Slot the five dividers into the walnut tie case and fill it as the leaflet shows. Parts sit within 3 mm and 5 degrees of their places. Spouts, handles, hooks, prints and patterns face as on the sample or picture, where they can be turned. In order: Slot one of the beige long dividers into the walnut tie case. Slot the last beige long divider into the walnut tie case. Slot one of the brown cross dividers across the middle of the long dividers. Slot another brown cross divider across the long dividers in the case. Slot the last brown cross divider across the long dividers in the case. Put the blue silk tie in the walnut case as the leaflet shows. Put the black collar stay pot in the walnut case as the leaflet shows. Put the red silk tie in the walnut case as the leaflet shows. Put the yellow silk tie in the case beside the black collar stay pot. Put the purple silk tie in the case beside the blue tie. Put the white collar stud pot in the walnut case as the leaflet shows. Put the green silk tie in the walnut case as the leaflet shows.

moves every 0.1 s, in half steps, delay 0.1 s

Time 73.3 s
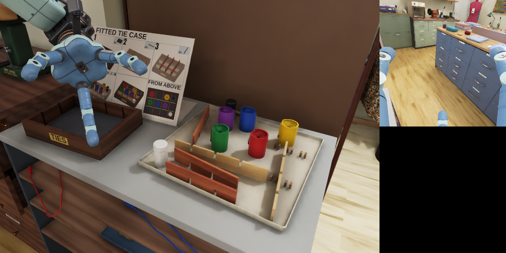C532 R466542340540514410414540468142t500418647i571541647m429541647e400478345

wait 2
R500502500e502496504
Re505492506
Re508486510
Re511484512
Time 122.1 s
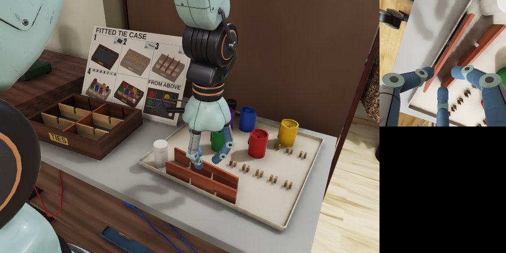C532 R511594370500600500553500585031t500477647i520512647m480512647e487455336

R502546501
R500546500
R498542499
R500532500
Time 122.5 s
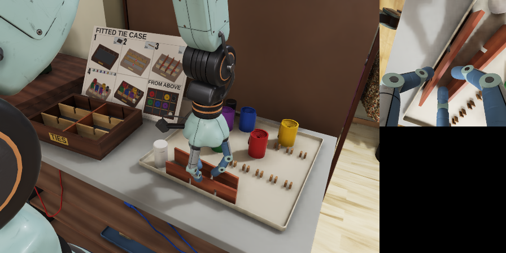C532 R511604370500600499553501585031t500477647i520512647m480512647e491461342

R500518500
hold
R500500500
hold
Rt500505500i495497500m505497500
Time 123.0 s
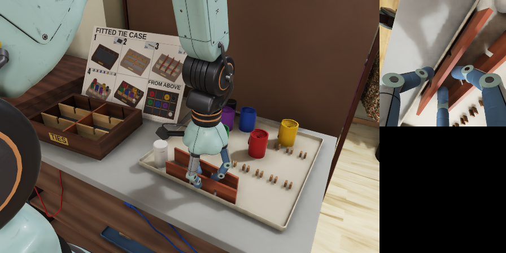C532 R511608370500600499553501585031t500477647i520512647m480512647e492464344

hold
Rt500505500m505497500
Rt500505500i495497500m505497500
Rt500505500i495497500m505497500
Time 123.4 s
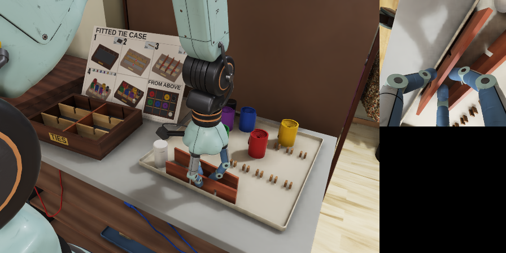C532 R511608370500600499553501585020t500482647i516509647m485509647e492464344

Rt500505500i495497500m505497500
Rt500505500i495497500m506497500
Rt500505500i495497500m506497500
Rt500500499i499499499m506496499
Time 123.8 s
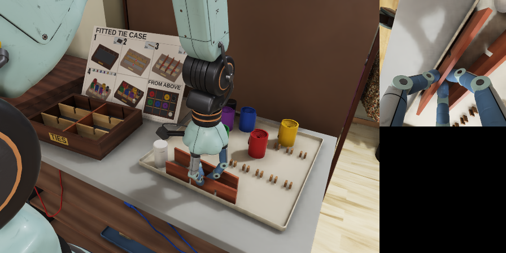C532 R511608370500600499553501585010t500487647i511506648m490507648e492464344

Rt500502499i497498499
Rt500515492i482489488m517489488
Rt500527484i469482475m530482473
R500498500t500534475i463478462m537478459
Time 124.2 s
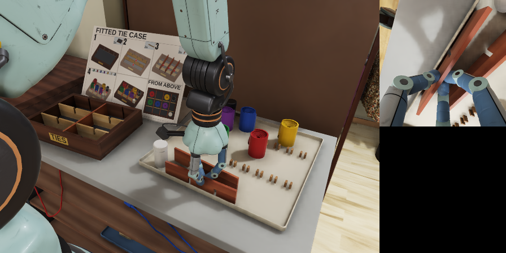C532 R511608370500600499553501585003t500488647i507505646m494505647e492464344

R500482500i466479464m535478461
R500460500
R500436500i466479464m534477463
R497420501500502500500t500531477
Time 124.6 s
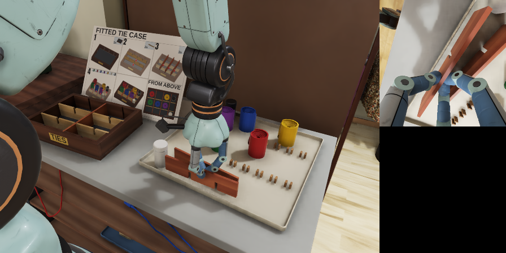C532 R511602370500600500553500585000t500490646i505505645m495505646e491461342

R488420506500506500500
R479428517500512500500
R458442536500526500500
R439460550499538502500
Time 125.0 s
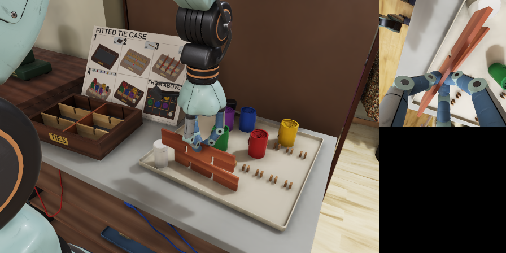C532 R507585373500600500559500581000t500490646i505505645m495505646e482451332

R425478560499544502500
R420492563500546500500
R418504562500548500500
R418508562502550501500
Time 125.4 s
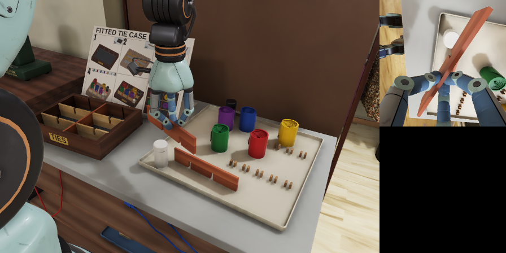C532 R490581385501600499582500557000t500490646i505505645m495505646e474450334

R421512562502548501500
R421512562502548501500
R420512563502548501500
R420512563502548501500
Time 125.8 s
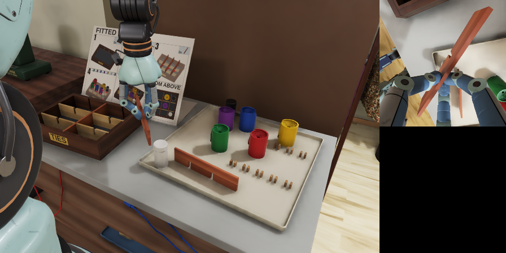C532 R472583399501600499597500523000t500490646i505505645m495505646e466454343

R421512562502548501500
R421510562502548501500
R421510562502548501500
R423512559502546501500
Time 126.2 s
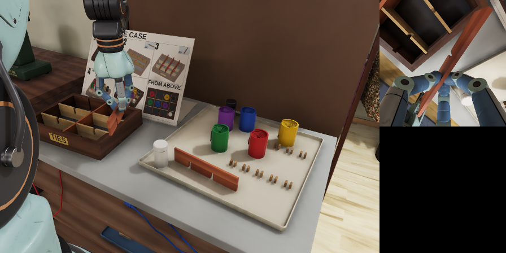C532 R455585413501600499599499487000t500490646i505505645m495505646e458460351

R433516551502540501500
R448520540502530501500t500532476m533476463
R468524524502518501500
R488528511502508501500
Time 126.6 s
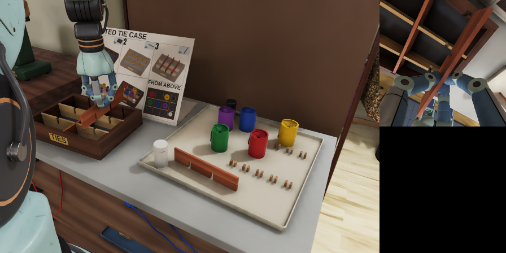C532 R441589423500600499592499461000t500490646i505505645m495505646e451468359

R498518503500504500500
R500506500
R500500500502500501500
hold
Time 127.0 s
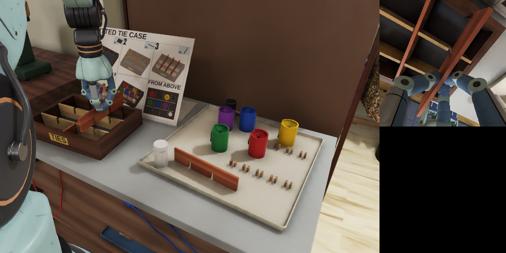C532 R440592424500600499591499459000t500490646i505505645m495505646e450471361

hold
R498506499496500502500
R498512499493502503500
R498514499
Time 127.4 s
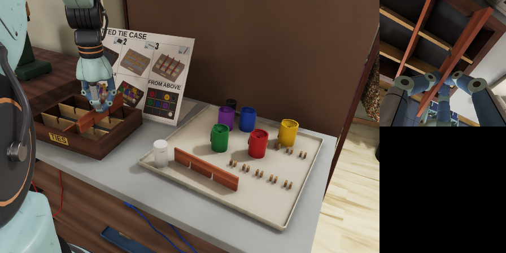C532 R440593423499600498591500459000t500490646i505505645m495505646e450471362

R499512502
R501510503
R502508504
R502508501m532476464
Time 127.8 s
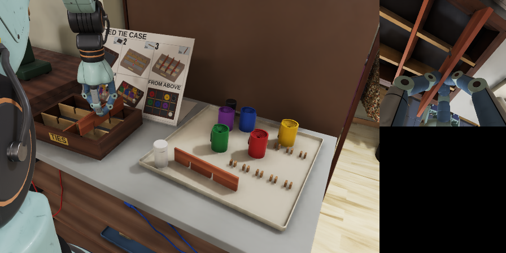C532 R440596424499600497591500458000t500490646i505505645m495505646e450473363

R500512500
R499514497504500498500
R498514496507500497500
hold
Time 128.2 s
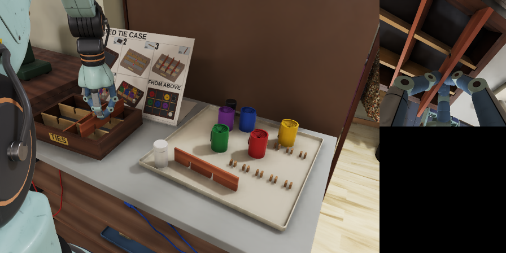C532 R440598424500600499591500458000t500490646i505505645m495505646e450474364

R500504500
R500502500
hold
R500502500
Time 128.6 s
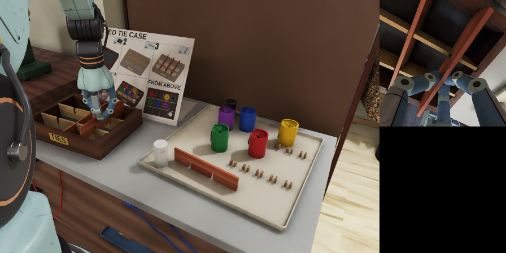C532 R440599423500600500591500458000t500490646i505505645m495505646e449474364

R500512500
R500524500
R500530500500498500500
R500530500
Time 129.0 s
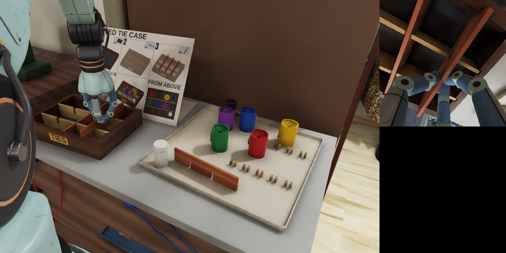C532 R440602423500600500591500458000t500490646i505505645m495505646e449476365

R500526500
R500518500
R500510500
R500508500m532475465
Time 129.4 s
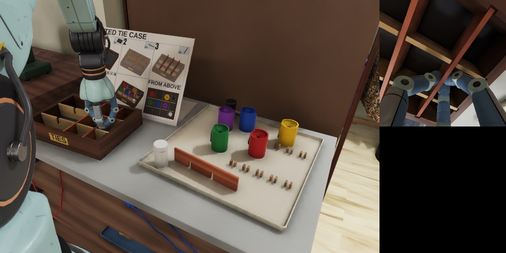C532 R440607423500600500591500459000t500490646i505505645m495505646e449479367

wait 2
R500504500t500518490i480487485m519486486
R500502500t500501500i499500500m501500500
Rt500498500i502501500m498501500
Rt500496500i503502500m497502500
Rt500490499i509504499m489505499
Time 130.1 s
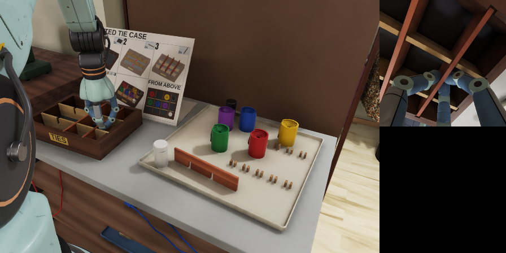C532 R440607423500600500591500459005t500488646i507507646m493507647e449479367

Rt500486500i511505501m488505500
Rt500490500i511504501m488504500
R500492500t500497501i513504503m487504502
R501476498i515504503m485504503
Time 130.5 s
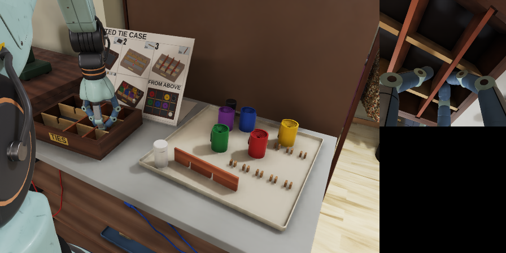C532 R440606424500600500591500459020t500475646i511509644m489509644e449479367

R505462496500498500500i512503502m488504502
R517452490500490500500i504501501m496501501
R536456479500480500500i498500500m502500500
R563466466500466500500i496499500m504499500
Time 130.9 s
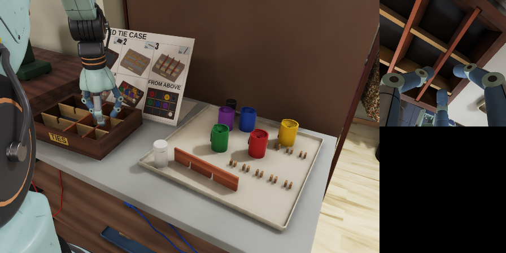C532 R443598422500600500593500464036t500477647i524512647m476513647e450474364

R582480455498456499500
R589488449498452499500m502499500
R590490451500450500500
R591490449500448500500
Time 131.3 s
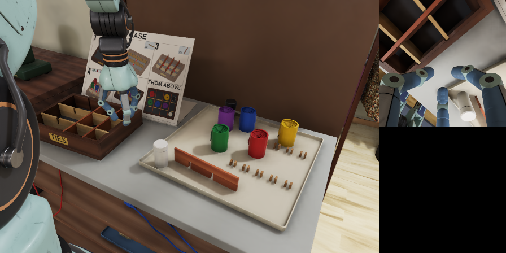C532 R460594412500600500600500496031t500477647i520512647m480512647e459466357

R592490447498448499500
R591492449498450499500
R591492449498448499500
R590492448498448499500
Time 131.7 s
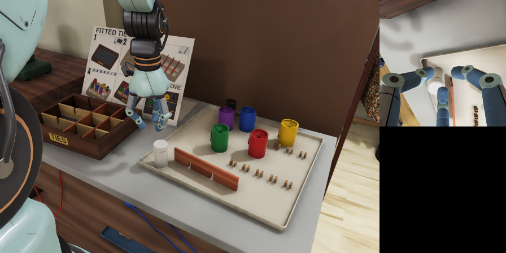C532 R481592401499600500594500535031t500477647i520511647m480512647e469460350

R591490449498448499500
R590490451498450499500
R582494455500454500500
R566502461500462500500
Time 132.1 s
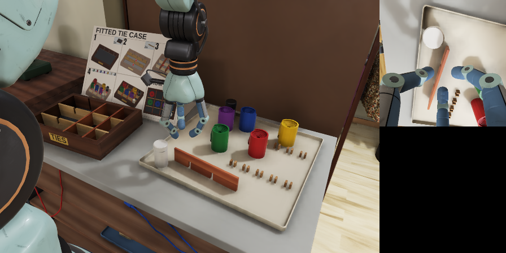C532 R501590390499600500574501567031t500477647i520511647m480512647e479458344

R549510471499472497500
R529520483499484497500
R512524494498492499500
R504516498
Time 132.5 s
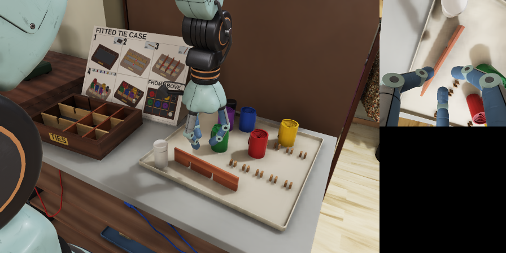C532 R510593385499600500561500580031t500477647i520511647m480512647e485458341

hold
hold
R497518501
R499536502
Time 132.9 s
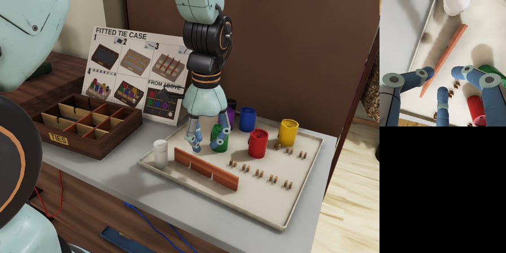C532 R510594384500600500560500580031t500477647i520511647m480512647e486460343

R500546500
R500546500
R500542500
R500532500
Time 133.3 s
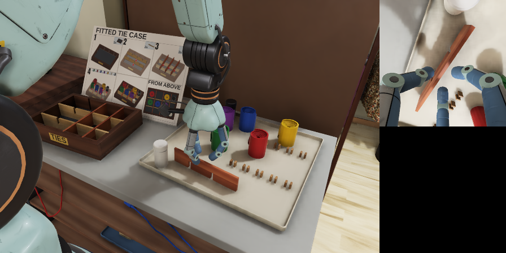C532 R510604385500600499560501580031t500477647i520511647m480512647e489465347

R500518500
hold
hold
hold
Rt500506500i495497500m504498500
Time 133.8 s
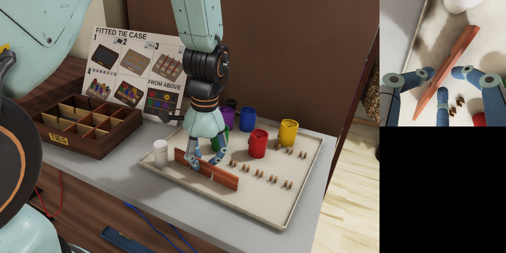C532 R510608385500600499560501580031t500477647i520511647m480512647e490468350

hold
Rt500506500i495497500m504498500
Rt500506500i495497500m504497500
Rt500506500i495497500m504497500
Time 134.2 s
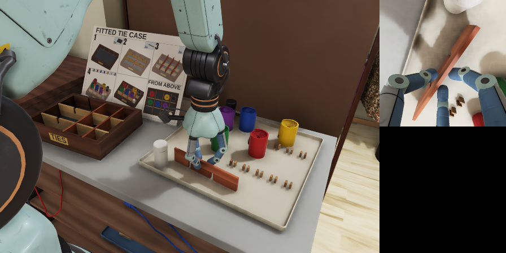C532 R510608385500600499560501580020t500483647i516509647m484510647e490468350

Rt500506500i495497500m504497500
Rt500506500i495497500m505498500
Rt500501499i499499499m505498500
Rm505497500
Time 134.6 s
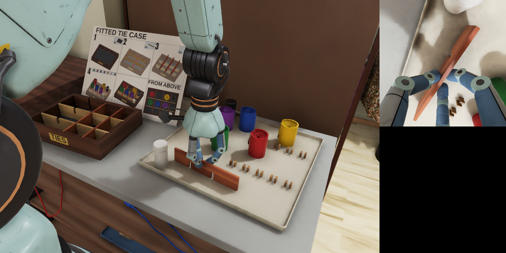C532 R510607385500600500560500580011t500488648i512507648m487508647e490468350

Rm506496499
Rm506496499
Rm506496499
Rt500507496i492495495m509494494
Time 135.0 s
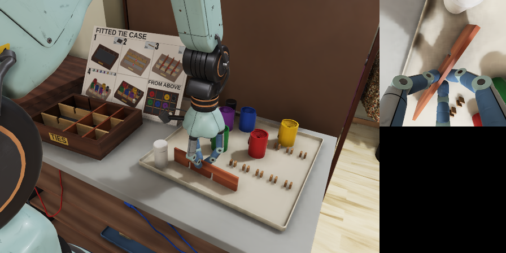C532 R510608385500600499560501580009t500487647i512507647m492506648e490468350

Rt500520489i477487484m523486481
Rt500531479i466481469m534479465
Rt500533476i467481468m534478462
R500488500t500531477i468481468m533478464
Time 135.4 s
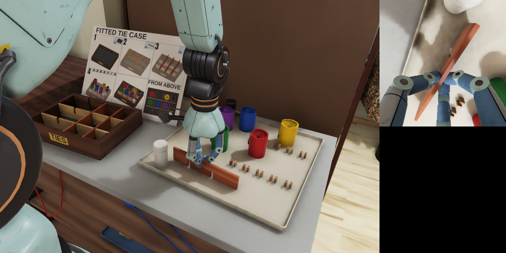C532 R510608385500600499560501580001t500489646i506505644m496505645e490468350

R500470500i468480468
R500444500m532477464
R500422500
R496416502
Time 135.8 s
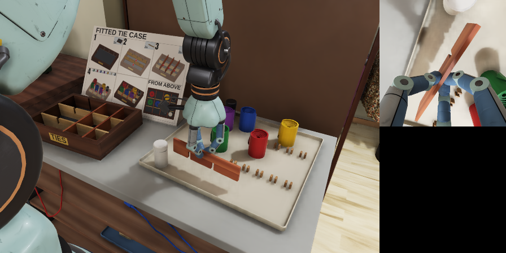C532 R510598385500600500560500580000t500490645i506505644m496505645e488464346

R489426505500496500500
R473442515500486500500
R446462528499474502500
R424480540499462502500
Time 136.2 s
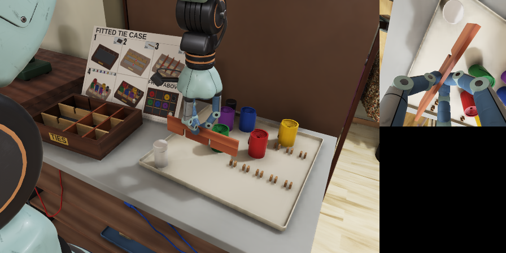C532 R506584387500600500554500584000t500490645i506505644m496505645e482455338

R411496548500454500500
R406504552500452500500
R403506552500452500500
R404506550500452500500m532476464
